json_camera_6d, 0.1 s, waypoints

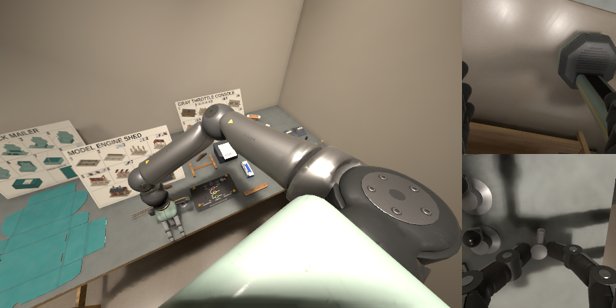R -255 283 685, 1 66 75, 42 68 -60, 11, tips 0 -15 144, 23 87 141, 0 13 146, -23 87 141. L -547 334 179, 0 66 75, 82 -43 37, 126, tips 0 76 145, 23 -74 147, 0 -74 147, -23 -74 147. Base. Head -34 49. Camera 740, 0 -66 -75
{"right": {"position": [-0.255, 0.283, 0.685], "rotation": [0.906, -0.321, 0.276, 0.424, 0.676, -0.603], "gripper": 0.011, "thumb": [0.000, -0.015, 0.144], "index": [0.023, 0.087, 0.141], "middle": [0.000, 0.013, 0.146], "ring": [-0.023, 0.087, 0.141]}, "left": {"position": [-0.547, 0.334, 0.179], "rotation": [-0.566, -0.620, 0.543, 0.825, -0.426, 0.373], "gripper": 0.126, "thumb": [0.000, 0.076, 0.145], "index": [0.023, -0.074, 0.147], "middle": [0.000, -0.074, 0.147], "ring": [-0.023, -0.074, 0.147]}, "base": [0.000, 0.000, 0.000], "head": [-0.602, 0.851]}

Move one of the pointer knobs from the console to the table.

{"right": {"position": [-0.256, 0.289, 0.694], "rotation": [0.906, -0.321, 0.276, 0.424, 0.676, -0.603], "gripper": 0.000, "thumb": [0.000, 0.006, 0.133], "index": [0.023, 0.087, 0.142], "middle": [0.000, -0.019, 0.127], "ring": [-0.023, 0.087, 0.141]}, "left": {"position": [-0.547, 0.334, 0.179], "rotation": [-0.566, -0.621, 0.543, 0.825, -0.425, 0.373], "gripper": 0.126, "thumb": [0.000, 0.076, 0.145], "index": [0.023, -0.074, 0.147], "middle": [0.000, -0.074, 0.147], "ring": [-0.023, -0.074, 0.147]}, "base": [0.000, 0.000, 0.000], "head": [-0.598, 0.851]}
